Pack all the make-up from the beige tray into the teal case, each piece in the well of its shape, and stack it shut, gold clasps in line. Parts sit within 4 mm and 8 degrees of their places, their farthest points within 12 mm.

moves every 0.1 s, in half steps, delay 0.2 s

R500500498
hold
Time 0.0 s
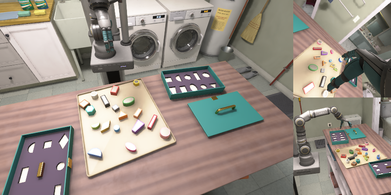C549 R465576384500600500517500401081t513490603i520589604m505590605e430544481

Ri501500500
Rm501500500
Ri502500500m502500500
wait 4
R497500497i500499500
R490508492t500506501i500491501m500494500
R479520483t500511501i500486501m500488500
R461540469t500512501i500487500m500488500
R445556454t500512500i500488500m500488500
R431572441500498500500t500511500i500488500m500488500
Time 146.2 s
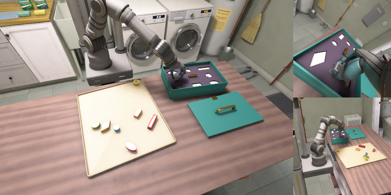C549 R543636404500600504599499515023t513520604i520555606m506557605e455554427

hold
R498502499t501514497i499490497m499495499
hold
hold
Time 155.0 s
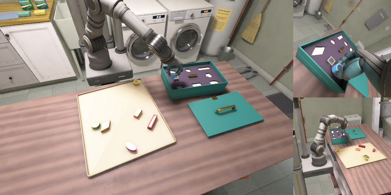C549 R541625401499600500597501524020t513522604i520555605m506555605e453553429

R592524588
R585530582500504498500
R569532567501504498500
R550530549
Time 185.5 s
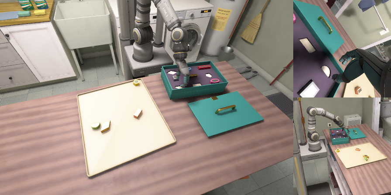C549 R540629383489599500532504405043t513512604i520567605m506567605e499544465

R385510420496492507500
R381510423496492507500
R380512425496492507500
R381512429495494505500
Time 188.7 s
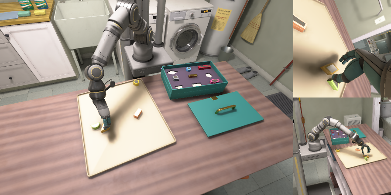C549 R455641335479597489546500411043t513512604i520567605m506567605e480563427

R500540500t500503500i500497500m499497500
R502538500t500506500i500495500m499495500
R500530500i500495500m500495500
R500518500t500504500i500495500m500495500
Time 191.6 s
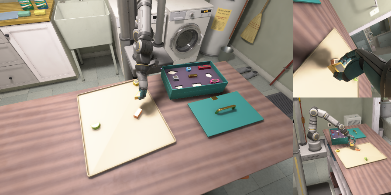C549 R498634373477597499509501400028t513519604i520559605m506560605e494544465

R589474593498528500500
R590476595500528500500
R588480597502528500500
R591482599502528500500
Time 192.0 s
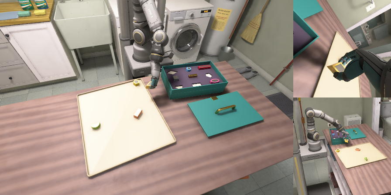C549 R512630387476597501493499400028t513519604i520559605m506560605e487544472

R589488601502528500500
R589492601502528500500
R584500596502526500500
R578506588502524500500
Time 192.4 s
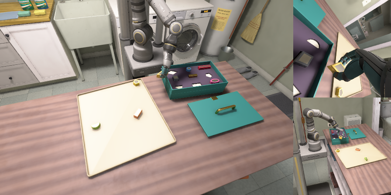C549 R527627404477597504478499403028t513519604i520559605m506560605e489544472

R559518570504520499500
R540524546504516499500
R520522524
hold
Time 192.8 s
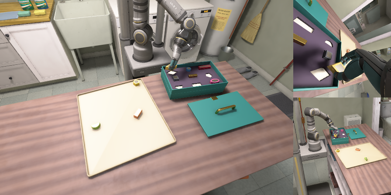C549 R539628418477597507465499406028t513519604i520559605m506560605e496543470

hold
hold
hold
hold
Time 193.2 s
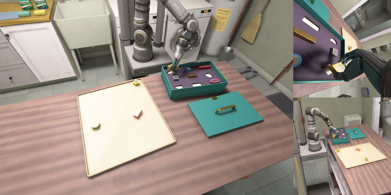C549 R541630420478597509463500407028t513519604i520559605m506560605e498544470

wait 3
R497502497500496500500
R497504495500494500500
R497508495
R499510496500496500500
R499514496
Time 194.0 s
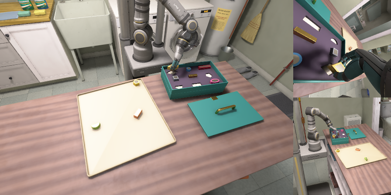C549 R541631419478597509465500406028t513519604i520559605m506560605e497544470

R500518498
R500522498
R500524498
R498522499
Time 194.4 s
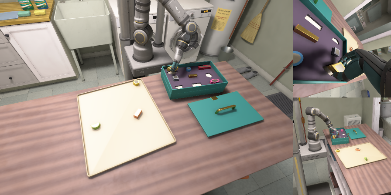C549 R541634419477597508466500406028t513519604i520559605m506560605e499544469

R498520499
Rt502513497i500493498m499494498
R500506498
hold
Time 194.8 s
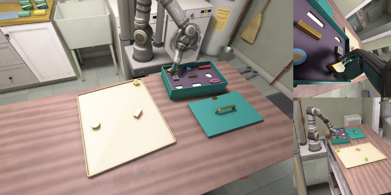C549 R541637419477597508466500406028t513519604i520559605m506560605e501544468

hold
hold
Rt501507499i500497500m500497500
Rt501500500i500500501m500499500
Rt500499500i500501500m500501500
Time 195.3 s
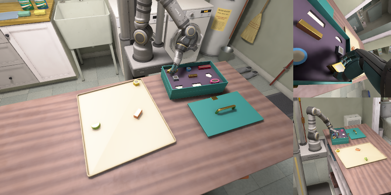C549 R541637419477597508466500406028t514518604i520559605m505560605e501544468

Rt500498500i500501500m500502500
Rt500498500i500502500m500502500
Rt500498500i500503500m500503500
hold
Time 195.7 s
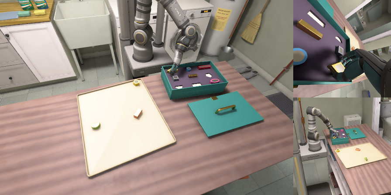C549 R541637419477597508466500406033t514516604i520561606m505562605e501544468

Rt499499500i500502500
R498492499t499499500i500502500m500501500
R498480499
R493466489t500495500i500505500m500505500
R481456474t500490500i500510500m500510500
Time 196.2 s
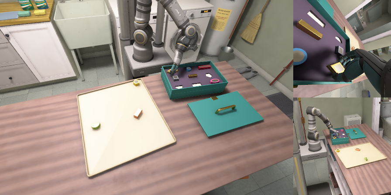C549 R541636419477597508466500406038t513514604i520565606m505565605e501544469

R463456450499502496500t500489500i500510500m500511500
R442464424499504494500
R428476405496506491500e465502501
R420488394496506491500
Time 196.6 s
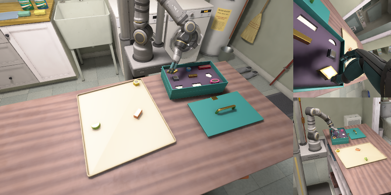C549 R536629413479597508465500406058t513504605i521575606m505575605e495544470

R419498391495506489500
R417506391495506489500
R416510389493506489500
R417516391494506491500
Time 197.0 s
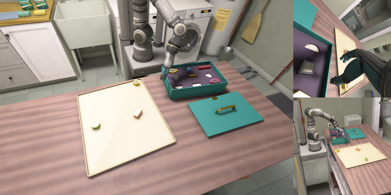C549 R523628395485599507461501408061t513503605i520575606m505576605e492544469

R416520389494506491500
R417524391493506489500
R417528391493506489500
R419534392493506489500
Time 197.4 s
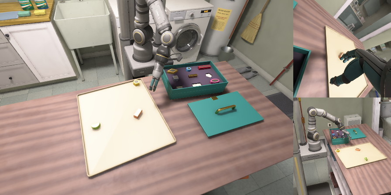C549 R510631378491599505458501409061t513503605i520575606m505576605e499544464

R422538396494506491500
R428540405494506491500
R441536420494506491500
R456532439
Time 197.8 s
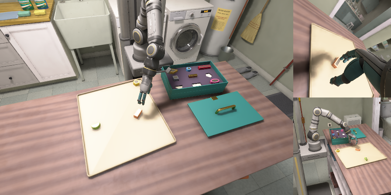C549 R497637361497600502455501411061t513503605i520575606m505576605e507548451

R471522460
hold
R494504493498500499500
hold
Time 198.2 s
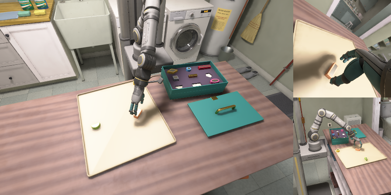C549 R491641353499600501453500411061t513503605i520575606m505576605e508551442

R500500500
hold
R500502498
R502508500
R502518500
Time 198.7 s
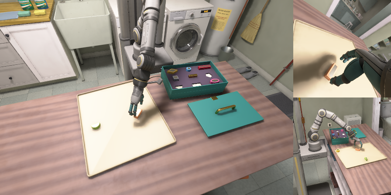C549 R491641353500600500454500411061t513503605i520575606m505576605e508551442

R502530501
R500536500t500503500i500499500m500497500
R500536500t500505500i500497500m500495500
R498528500t500505500m500495500
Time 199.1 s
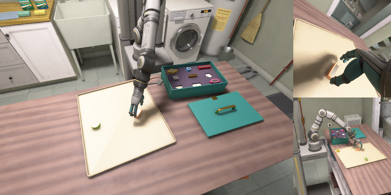C549 R491645353500600500454500411061t513503605i520575606m505576605e509552440

R500518500t500505500i500497500m500495500
Rt500505500i500497500m500495500
R500504500t500504500i500497500m500495500
Rt500499500i500496500m500500499
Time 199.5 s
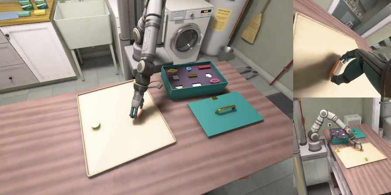C549 R491649353500600500453500411049t513509605i520572606m505570605e511554438

Ri500496500
Ri500496500
Rt500504500i499500500m500498500
Rt500510499i499498499m500496500
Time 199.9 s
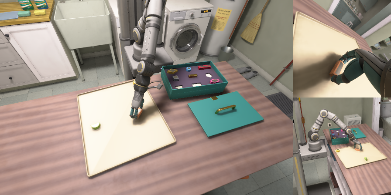C549 R491649353500600500454500411049t513507604i521568606m505569605e511554438

Rt501515498i499496499m500494499
R500498498i500494499m500494499
R504488501t501514499i500492500m500492499
R511474503500502500500
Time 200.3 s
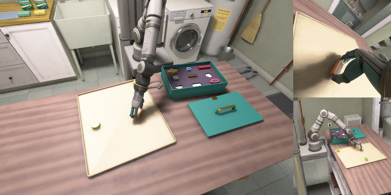C549 R491649353500600500454500411045t513511604i520569605m505569605e511554438

R528456514500508500500
R547442523500514500500i499493499
R571434536500524500500
R587432544500530500500
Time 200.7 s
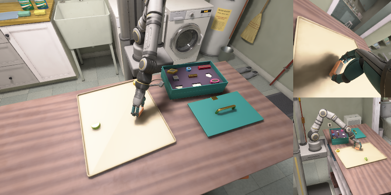C549 R496642355500600500449500414045t513510605i520568605m505568605e512552443

R600436551500534500500
R604442554500536500500
R609450555502536500500
R609456555502536500500
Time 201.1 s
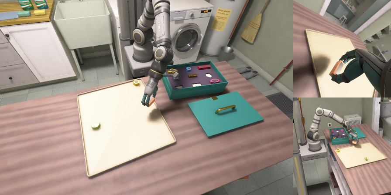C549 R513632364500600499434500425045t513510605i520568605m505568605e514549453

R613462556502536500500
R614468558500536500500
R616476559500536500500
R616482559500536500500
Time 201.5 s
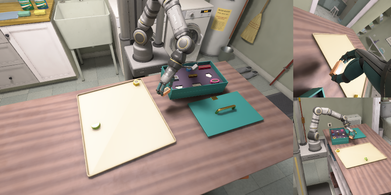C549 R529626372500600500421500438045t513510605i520568605m505568605e518549456

R616492559502536500500
R616502559502536500500
R616514557502536500500
R613526556502534500500
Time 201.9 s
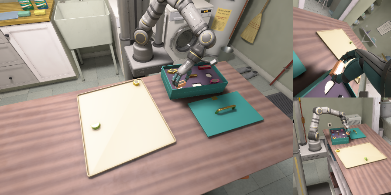C549 R548624382500600499410500456045t513510605i520568605m505568605e528553457

R601536551502532500500
R585544544500530500500
R564540533500524500500
R543534522500516500500
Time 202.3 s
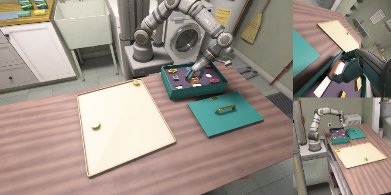C549 R566629391500600500404500474045t513510605i520568605m505568605e539562455

R524520513
R507510504502504500500
hold
hold
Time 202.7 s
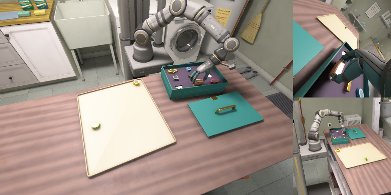C549 R572634394499600500402499481045t513510605i520568605m505568605e544566454

R498498499500500498500
hold
hold
Rt500515498
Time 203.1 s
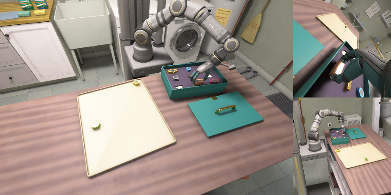C549 R572634394500600500402500481045t513510605i520568605m505568605e543566454

R498502499502500500500
R497504497504500499500
R497508497
R497510497
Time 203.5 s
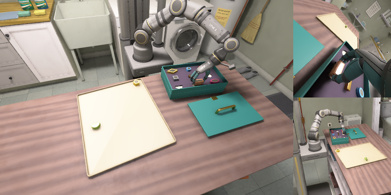C549 R572634394500600501402500481045t513510605i520568605m505568605e543566454

R497514497501498498500
R498516499
R498512499
R498508499500500500500
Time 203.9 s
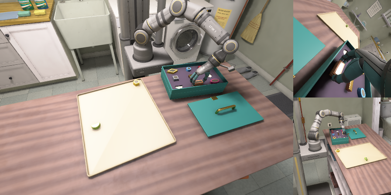C549 R572636393501600502402501481045t513510605i520568605m505568605e544567454

hold
hold
hold
Rt501511499i500495500m500494499
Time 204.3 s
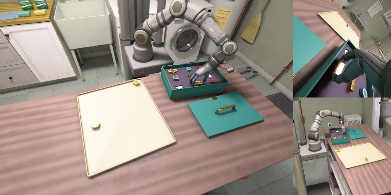C549 R572638393501600502402501481046t513510605i520568605m505568605e544567454

R500498498t500504500i500498500m500498500
Rt500499500i500501500m500501500
Rt500499500i500501500m500501500
Rt500498500i500502500m500502500
Rt500498500i500502500m500502500
Rt500496500i500504500m500504500
Rt500497500m500503500
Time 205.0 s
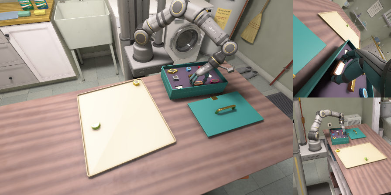C549 R572637393501600502402501481050t513507605i520570605m505570605e544567453

R498492499t500499500
R498480499
R486468493
R467462484t500504500i500498500m500498500
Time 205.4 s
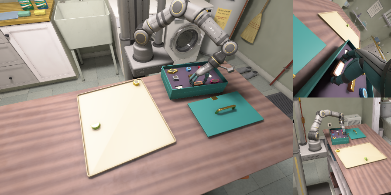C549 R572637393501600502402501481056t513505605i520573605m505573605e544567453

R437462471500498500500t500502500
R409468459t500502500i500499500
R391476451500496500500t500507500i499496500m500496500
R379484446500496500500t500501500i500499500m500499500
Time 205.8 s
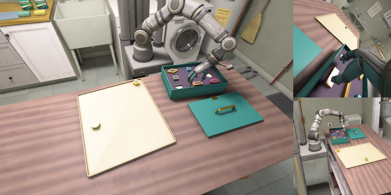C549 R564631389501600502402502480052t513507605i520572605m505571605e539562454

R374490443500494500500t500506500i500496500m500496500
R374494443498494500500t500498500i500501500m500501500
R374498443499494502500i500501500
R374500443499494502500i500501500
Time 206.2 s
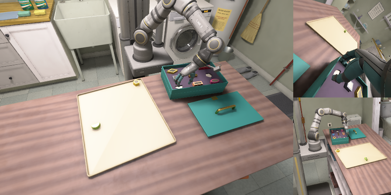C549 R541628379501600502403502477046t513511605i520569605m505569605e531556453

R374502443500494502500
R374504443500494500500
R374506443500494500500
R374506443498494500500
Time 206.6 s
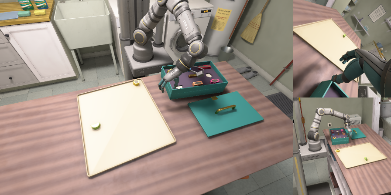C549 R523629371501600502404501474049t513509605i520570605m505570605e525554450

R374508443498494500500
R374510443
R374512443498496500500
R376514443498494500500
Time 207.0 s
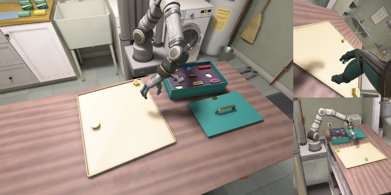C549 R503630362501600501404501471049t513509605i520570605m505570605e521554444

R376514443498494500500
R376516443498494500500
R377518444498494500500
R375520445498494500500
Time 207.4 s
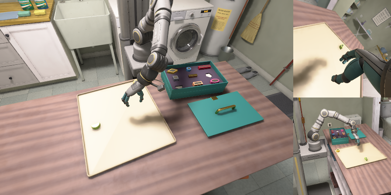C549 R482633353501600501405501468049t513509605i520570605m505570605e516557436

R375522445498494500500
R377526444498494500500
R383528447
R393528451498494500500
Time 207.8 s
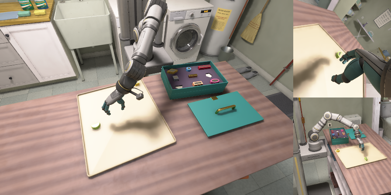C549 R462636344500600501406501465049t513509605i520570605m505570605e509563425

R409524459
R430520468
R456514480
R479508489
